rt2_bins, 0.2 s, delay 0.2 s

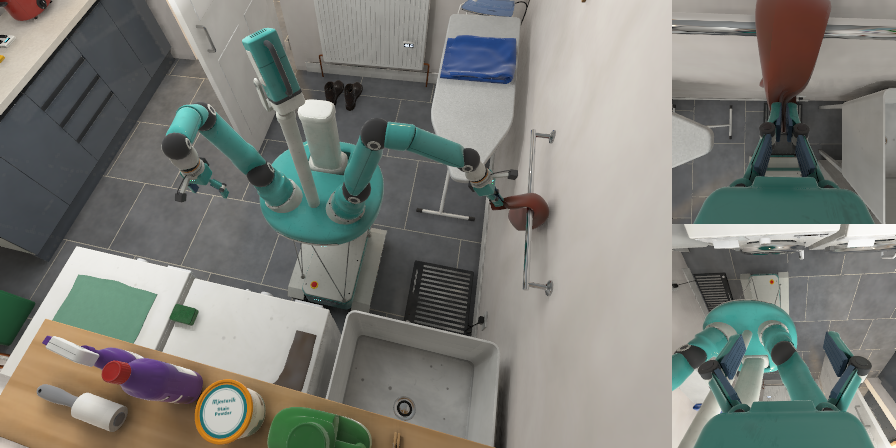R 303 -206 1332, 0 0 -100, 0 -100 0, 96. L 51 689 1154, 1 58 -82, 100 -2 0, 5. Camera 808 461 2321, -42 -22 -88, -25 96 -11

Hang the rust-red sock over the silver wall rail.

0 128 128 128 128 128 128 0 128 136 116 123 127 127 244
